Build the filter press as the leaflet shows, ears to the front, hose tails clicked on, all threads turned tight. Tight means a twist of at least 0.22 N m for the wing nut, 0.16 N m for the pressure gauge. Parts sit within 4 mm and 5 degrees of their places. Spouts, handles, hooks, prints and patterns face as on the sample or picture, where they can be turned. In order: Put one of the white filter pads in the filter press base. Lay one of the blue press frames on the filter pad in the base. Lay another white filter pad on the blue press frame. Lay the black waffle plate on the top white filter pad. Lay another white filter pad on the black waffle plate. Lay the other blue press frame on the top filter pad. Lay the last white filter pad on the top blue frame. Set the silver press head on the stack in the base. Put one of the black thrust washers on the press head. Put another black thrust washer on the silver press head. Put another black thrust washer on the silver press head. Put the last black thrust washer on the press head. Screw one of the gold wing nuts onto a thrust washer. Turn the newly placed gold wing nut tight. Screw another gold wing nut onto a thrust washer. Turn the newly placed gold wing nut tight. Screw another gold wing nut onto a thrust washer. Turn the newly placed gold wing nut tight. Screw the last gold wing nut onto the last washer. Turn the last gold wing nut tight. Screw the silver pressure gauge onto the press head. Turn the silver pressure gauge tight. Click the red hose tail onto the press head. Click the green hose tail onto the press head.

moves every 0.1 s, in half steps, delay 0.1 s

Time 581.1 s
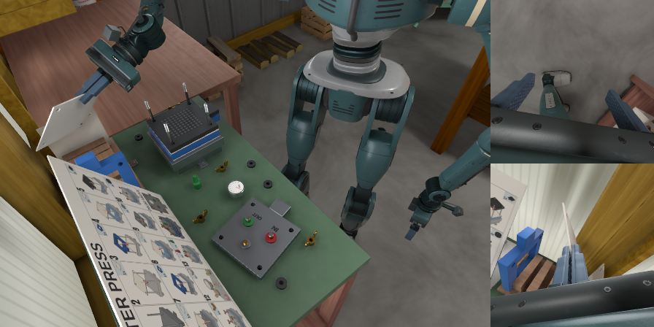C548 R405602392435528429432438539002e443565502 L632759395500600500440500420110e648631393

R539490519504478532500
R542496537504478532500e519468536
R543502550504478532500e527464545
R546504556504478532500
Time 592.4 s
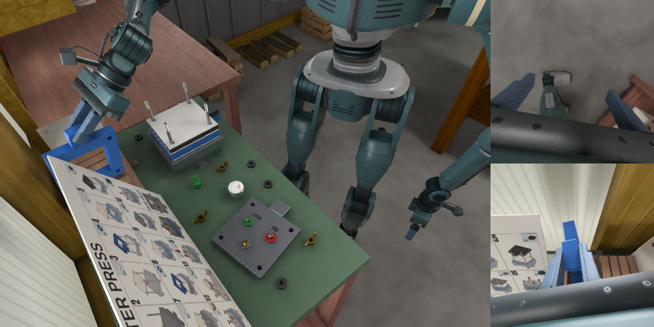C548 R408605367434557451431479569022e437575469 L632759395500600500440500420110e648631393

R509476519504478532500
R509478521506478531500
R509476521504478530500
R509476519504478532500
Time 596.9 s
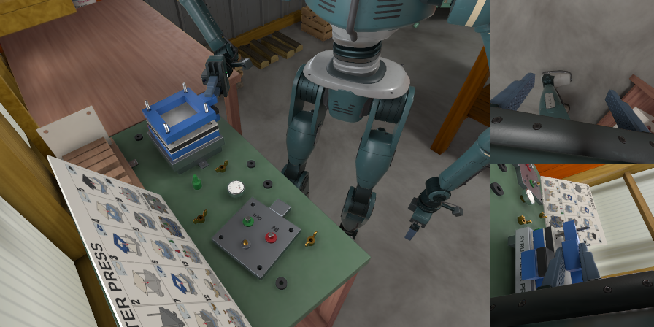C548 R468634425483501401497400499022e444570504 L632759395500600500440500420110e648631393

hold
hold
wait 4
R500496500
hold
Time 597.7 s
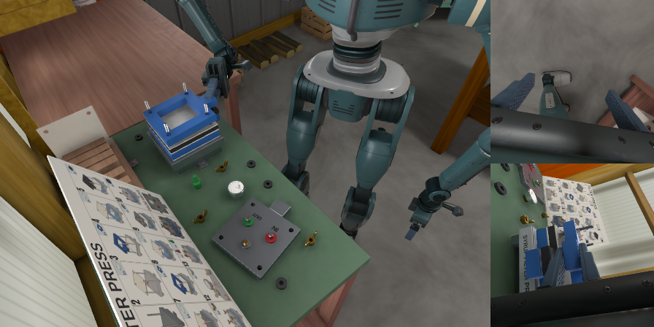C548 R468635425483502401496400499022e444570504 L632759395500600500440500420110e648631393

hold
hold
R502498500500500500510
R502500500500500500504
R503500506
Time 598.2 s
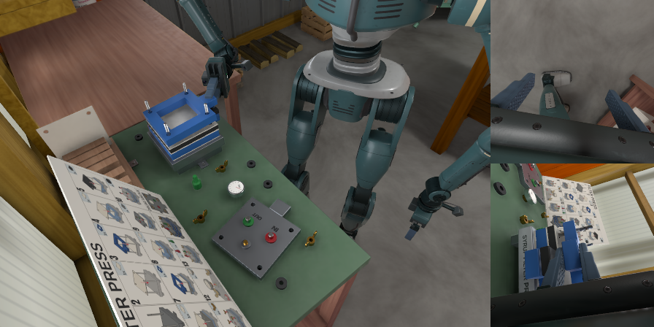C548 R468634425483502401496400499030e445570505 L632759395500600500440500420110e648631393

R504502514
R510500525
R516498538
R510496545500502498500
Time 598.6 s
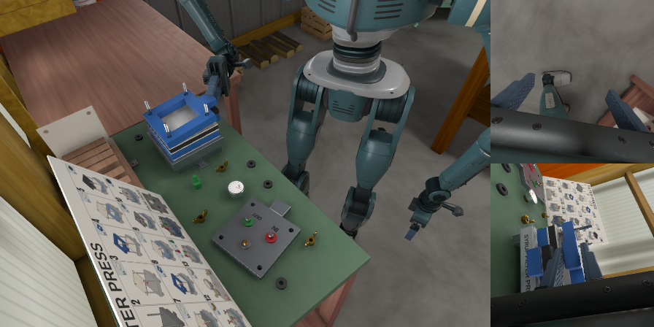C548 R469634428483502401496400499026e445570505 L632759395500600500440500420110e648631393

R496492545499504494500
R467486541498508488500
R434478536497516478500
R407470531496520472500
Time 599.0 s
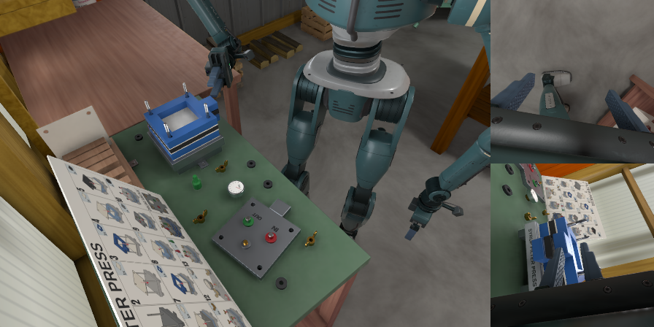C548 R466632438479502402489401500026e448563511 L632759395500600500440500420110e648631393

R397466529494522471500
R395468529494524471500e526438527
R395468529496524468500e527440520
R396468525496524468500e532446524
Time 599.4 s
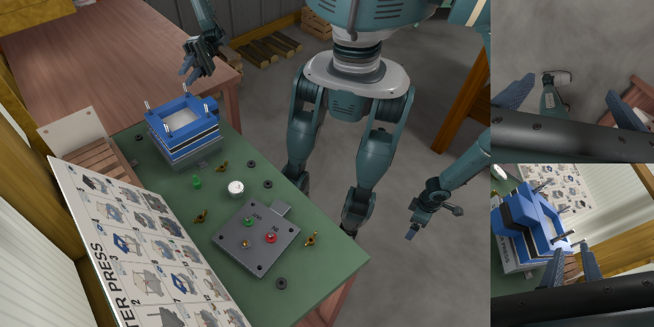C548 R444625444464505407469405507026e454549517 L632759395500600500440500420110e648631393

R405470513496524468500
R413474496494524469490
R424480476494524469500
R432484459496524470500
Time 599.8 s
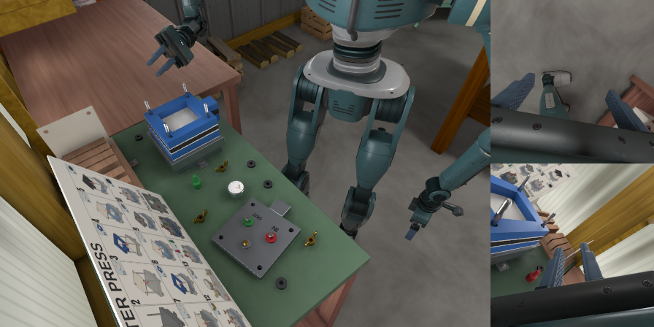C548 R425619445451512414450415517021e459543520 L632759395500600500440500420110e648631393

R438486448496524468500
R444486445496522468500
R445488443496522468500
R448490447496524470500
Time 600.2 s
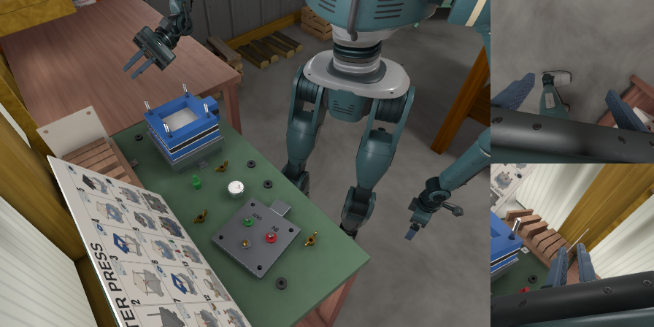C548 R411616435441521422436429530016e458545520 L632759395500600500440500420110e648631393

R451494452496524470500
R458500463496522468500
R464506473496524468500
R467510478496524468500
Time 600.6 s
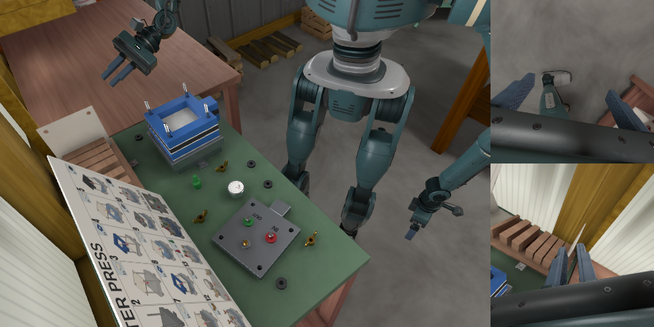C548 R401615425434533432428446543016e454548516 L632759395500600500440500420110e648631393

R469512482496524468500
R471514484496524468500
R473514484496524468500
R473514484496524468500
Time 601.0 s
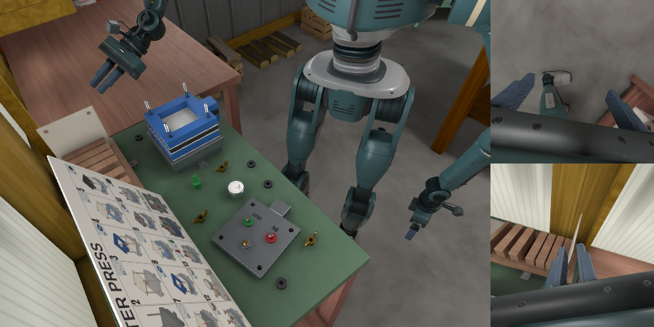C548 R395618422432546442427464558016e450550512 L632759395500600500440500420110e648631393

R473514484496522468500
R472514486496522468500
R474512486496524468500
R478512485496522470500
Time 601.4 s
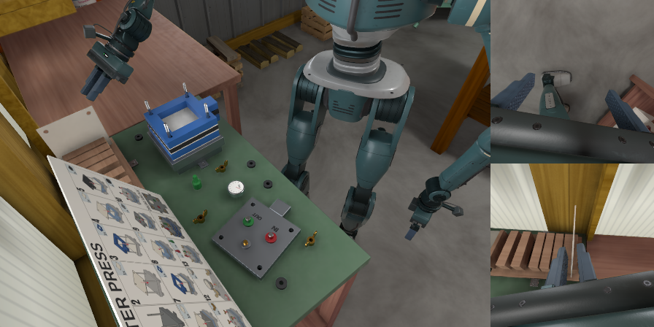C548 R389621418435559452431482571016e446554507 L632759395500600500440500420110e648631393

R480510485496520474500
R482508488497516478500
R487506492497512482500
R491504493498508488500
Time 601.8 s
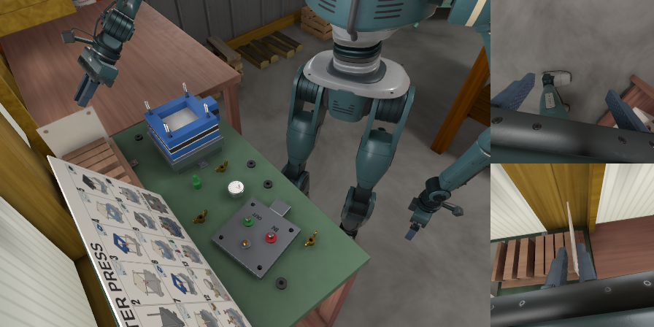C548 R385623416441569458440496580016e444561504 L632759395500600500440500420110e648631393

hold
R500500498500502498500
R500500500
hold
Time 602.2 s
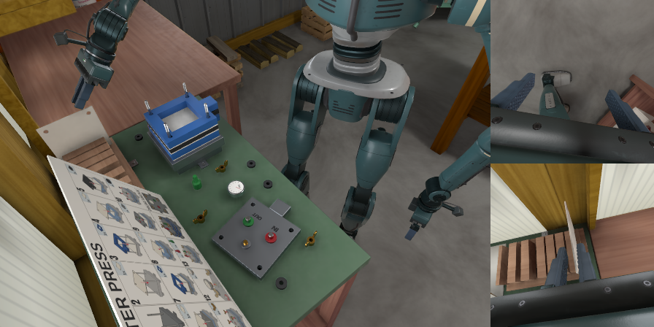C548 R384623415442571460442499581016e444562503 L632759395500600500440500420110e648631393

hold
hold
hold
R500502500
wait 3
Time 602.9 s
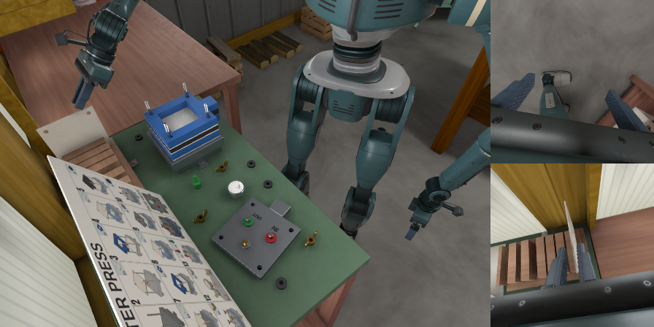C548 R384623415442571460442499581016e444562503 L632759395500600500440500420110e648631393

R495506497
R489512493
R482522488
R480526485
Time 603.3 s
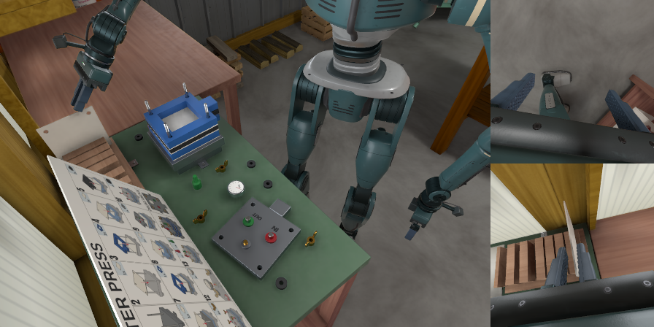C548 R382626414442571460442499581016e443566502 L632759395500600500440500420110e648631393

R480526485
R480524487
R484518488
R489512491
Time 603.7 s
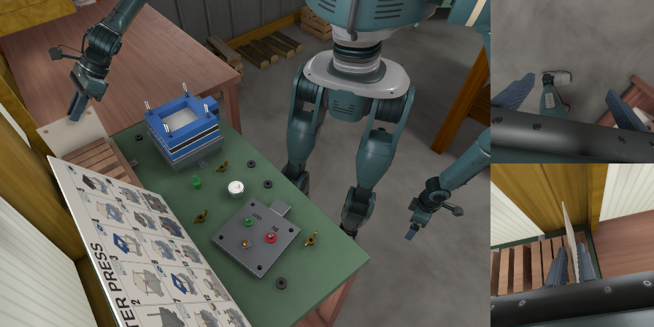C548 R378631411442571460442499581016e442572498 L632759395500600500440500420110e648631393

R493506495
hold
hold
R500500500500500500484
hold
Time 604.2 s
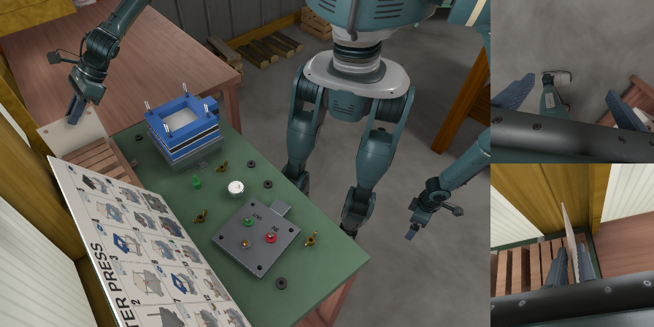C548 R377632410442571460442499581016e442574497 L632759395500600500440500420110e648631393

hold
hold
hold
R500492500
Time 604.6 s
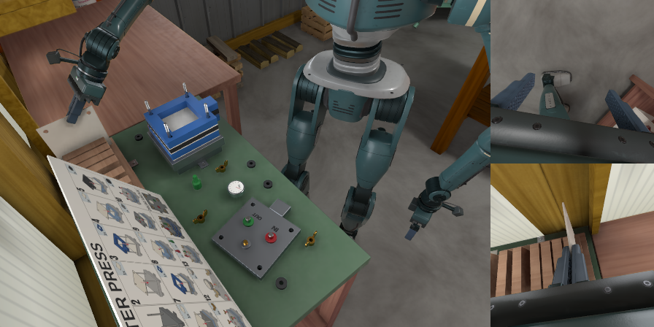C548 R377632410442571460442499581002e442574497 L632759395500600500440500420110e648631393

R500482500
R500468500
R500456502
R502450502500500502500
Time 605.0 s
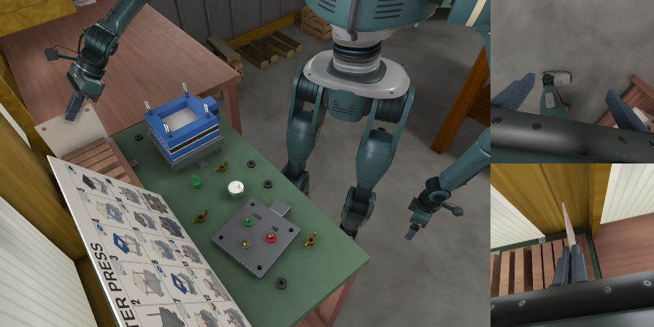C548 R377627410442571460442499581002e442571498 L632759395500600500440500420110e648631393

R505452503501498504500
R511460507504492512500
R518468512503484522500
R526474514504480528500
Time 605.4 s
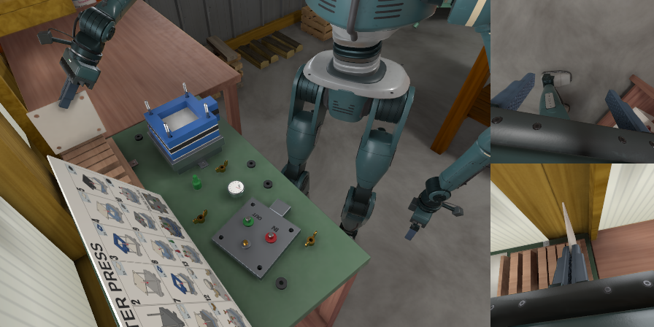C548 R379618411440568459439494579002e443565502 L632759395500600500440500420110e648631393

R531476516504478530500
R533476516504478530500
R533476516504478530500e520458527
R533476516504478530500
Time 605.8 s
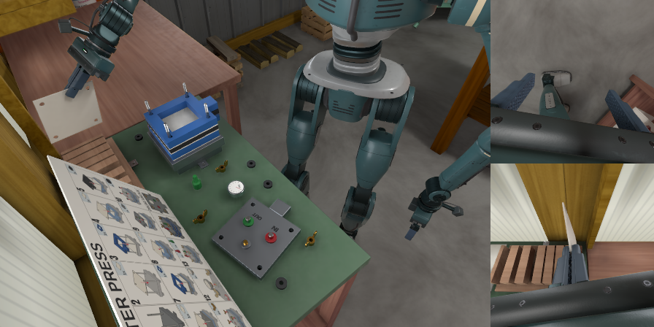C548 R385613414434556450430478568002e447554508 L632759395500600500440500420110e648631393

R533476516504478532500
R533476518506478531500
R533476516504478532500
R533476516504478532500
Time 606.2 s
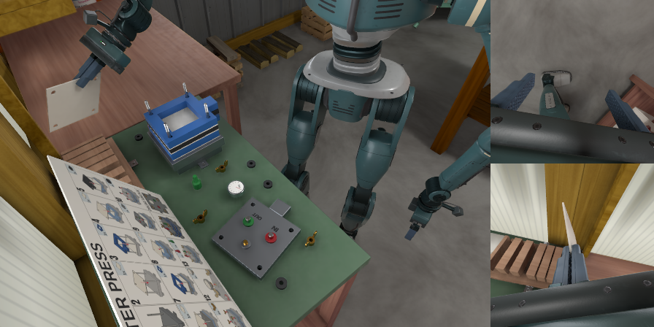C548 R392607418431543441427459555002e452548513 L632759395500600500440500420110e648631393

R533476516504476532500
R533476516504478532500
R536478513504478530500
R538482513504478530500
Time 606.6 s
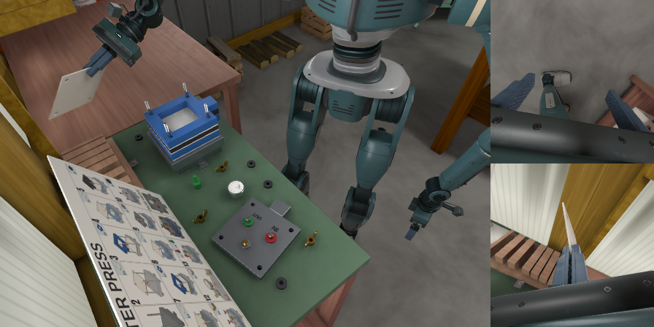C548 R399602421433529431431441542002e457546519 L632759395500600500440500420110e648631393

R540488514506478531500
R546494514506476531500
R550500513504476532500
R552504513504478532500
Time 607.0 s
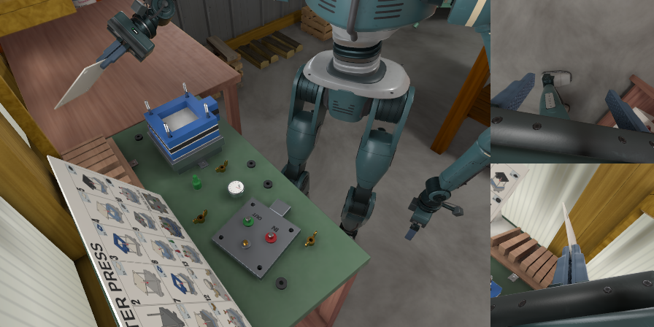C548 R408600424441519422440425528002e462546524 L632759395500600500440500420110e648631393

R552506511504478532500
R552504511504478532500e512502512
R552506513504476532500
R552506513504476532500
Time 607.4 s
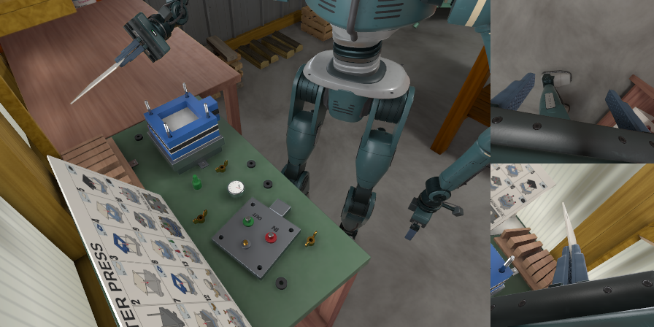C548 R420601426451509414455412517002e464546527 L632759395500600500440500420110e647631393

R552508513506478529500
R556508512506478529500
R558510510504478530500
R561520505504478530500
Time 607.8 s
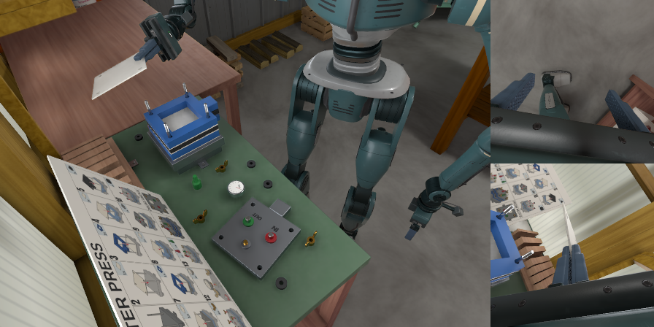C548 R431603429464503407473404507002e465544527 L632759395500600500440500420110e647631393

R566530497504480526500
R571540488503484522500
R574548479503486520500
R570550478503488518500
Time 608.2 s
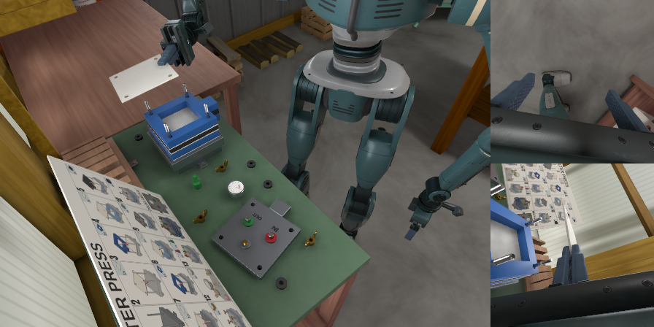C548 R446610428476500403490401502002e459549523 L632759395500600500440500420110e647631393

R560546479502490514500
R546534483503494510500
R533524487503496506500
R519514493500496502500
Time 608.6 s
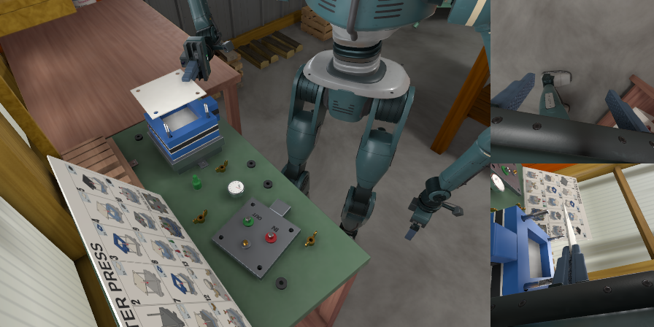C548 R457618424482500402500400500002e452556517 L632759395500600500440500420110e647631393

R508508497500498502500
R502502500
hold
hold
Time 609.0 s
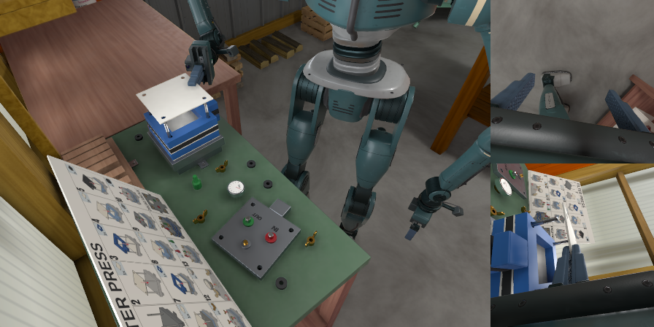C548 R459620423484500401501400500002e452557516 L632759395500600500440500420110e647631393

hold
R500502500
R500506500
R498512500
R498518500
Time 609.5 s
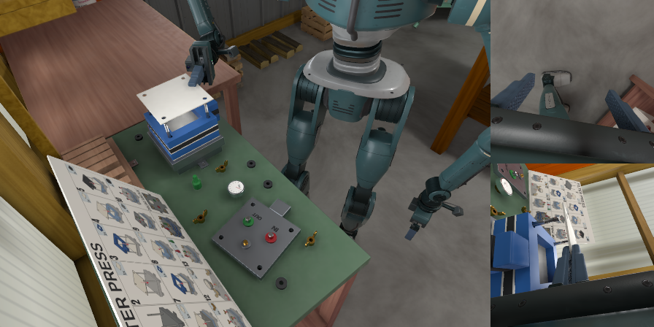C548 R459621423484500401501400500002e451558515 L632759395500600500440500420110e647631393

R500524500502500498500
R500526500503500493500
R500528500507500491500
R500530500510500486500
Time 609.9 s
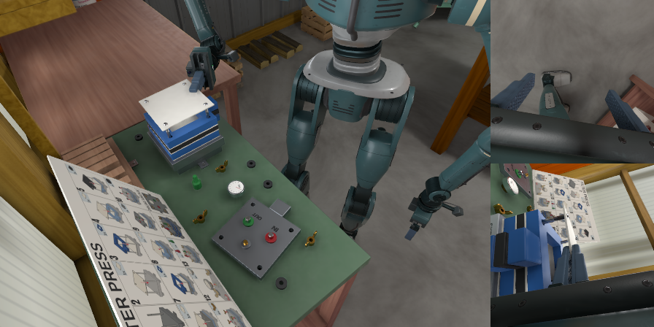C548 R459626423484503401497400497002e449561513 L632759395500600500440500420110e647631393

R500526500
R500520500503500495500
R500518500
R500514500507500493500
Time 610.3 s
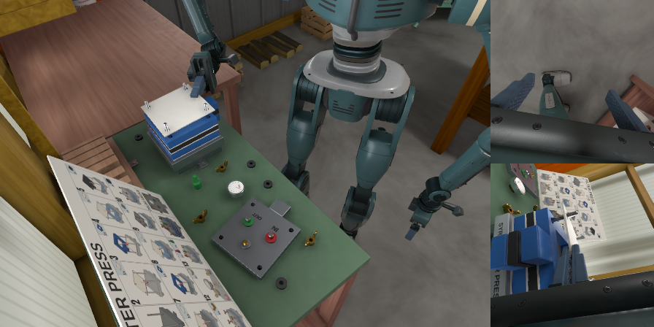C548 R459629423484504401495400497003e448563511 L632759395500600500440500420110e647631393

R500512500
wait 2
R500510500507498495500
R500508500506498497500
R500508500504498499500
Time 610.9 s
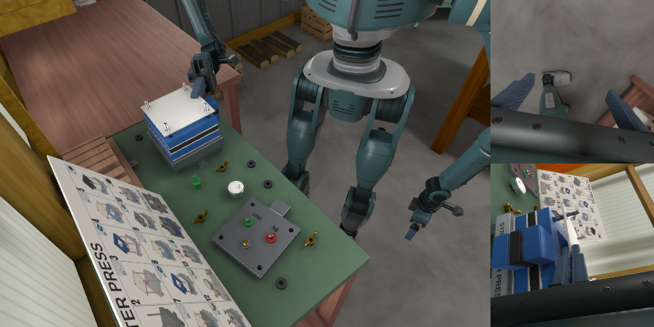C548 R459630423484504401495400497003e447563510 L632759395500600500440500420110e647631393

R500506500502498502500
R500504500502498502500
hold
R502504500504500499500
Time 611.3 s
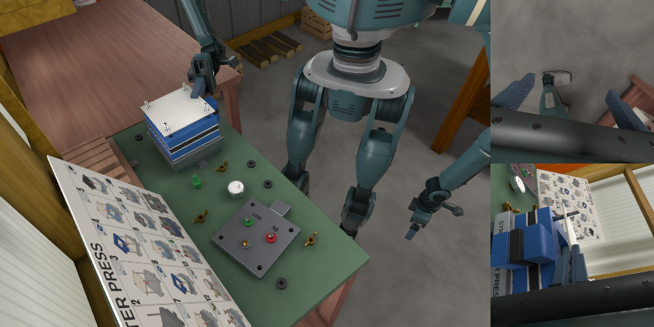C548 R459630423484502401497400498002e447564510 L632759395500600500440500420110e647631393

hold
R500500500
hold
hold
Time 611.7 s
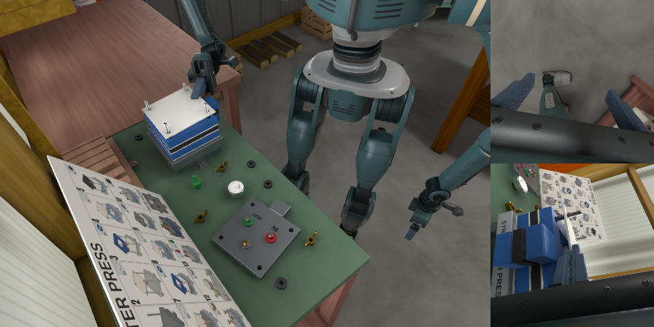C548 R459630423484504401497400496002e447563510 L632759395500600500440500420110e647631393

hold
R500500500
R500502500500500498500
R500504500501500494500
R500504500503500492500
hold
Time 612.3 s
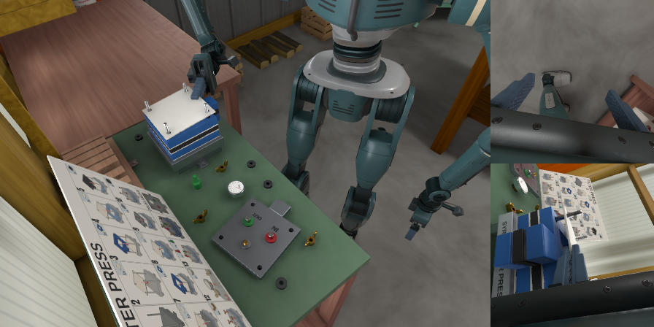C548 R459631423484506401493400495002e447563510 L632759395500600500440500420110e647631393

R500502500502500498500
hold
hold
hold
R500500500500500500510
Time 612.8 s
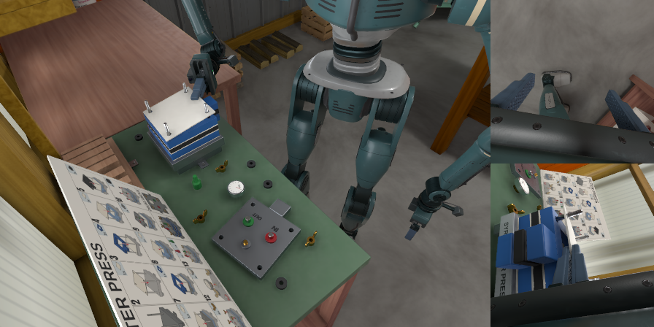C548 R459631423484507401492400495002e448563511 L632759395500600500440500420110e647631393

R500500500500500500506
hold
hold
R501500504
R504498512
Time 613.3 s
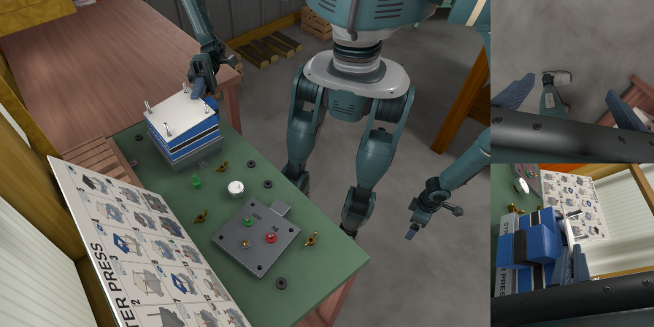C548 R459631423484507401492400494006e448563511 L632759395500600500440500420110e647631393

R510498525
R516498538
R516496540502498498500
R511492533503498493500
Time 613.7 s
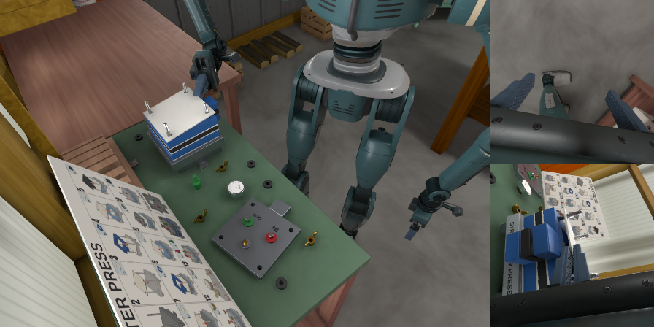C548 R461631429484507401492400494006e449560513 L632759395500600500440500420110e647631393

R503486510506496487500
R494478485511494478500
R485472468516492471500
R483468462518492469500
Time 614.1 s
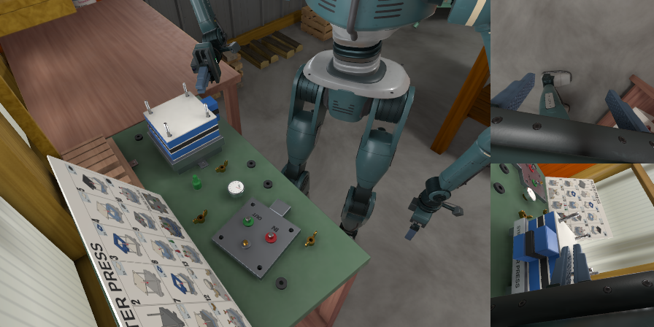C548 R461627429489515402481403488006e454552518 L632759395500600500440500420110e647631393

R482466460520490467500
R482468460519490465500
R482468460517490465500
R482468460518492467500
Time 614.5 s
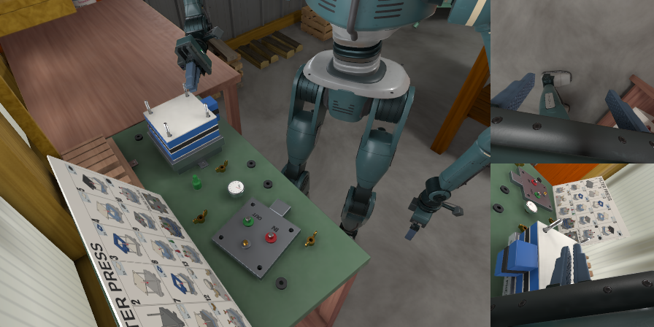C548 R457620421501529404459413473006e458544520 L632759395500600500440500420110e647631393

R486470458520494467500
R492474455520496467500
R503484447520502469540
R515494435520508471540
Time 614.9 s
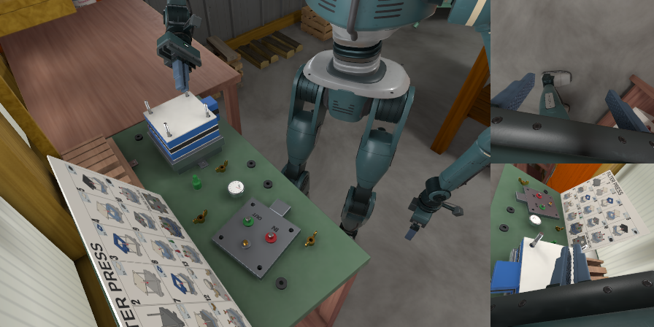C548 R454615412513541410442429460006e454539513 L632759395500600500440500420110e647631393

R526504428520514473540
R534514425523518477540
R539518422523520477540
R539518422523522477540
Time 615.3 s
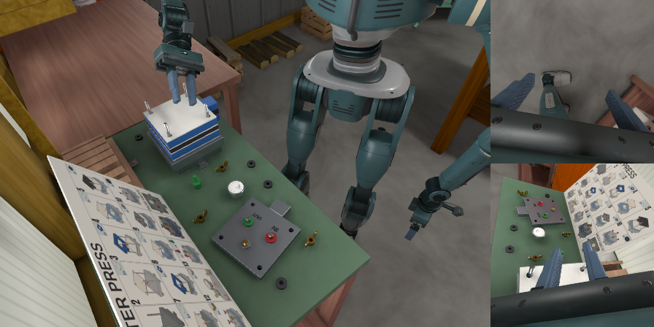C548 R460616396512552416426448457042e446554507 L632759395500600500440500420110e647631393

R539518420525522478540
R537520422525520478537
R539520422525520478500
R540522424525520478500
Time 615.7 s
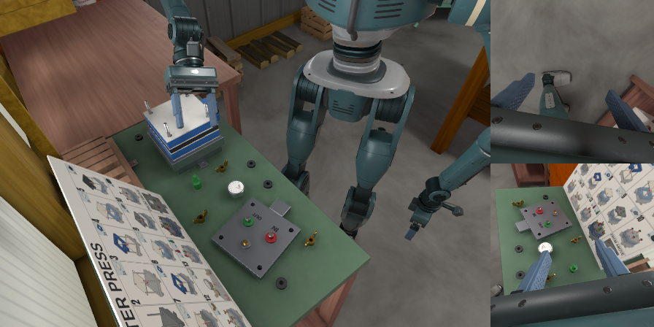C548 R468620380510564424413469462078e441581490 L632759395500600500440500420110e647631393

R541520421525520478500
R542520423525520476500
R542520423525520476500
R542520425525520478500
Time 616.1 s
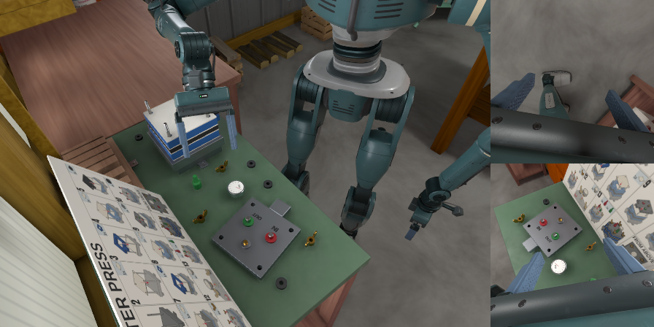C548 R477625363512575435404491473092e444597464 L632759395500600500440500420110e647631393

R544518423523520479500
R544518423523520479500
R542518423523520479500
R542518423523522479500
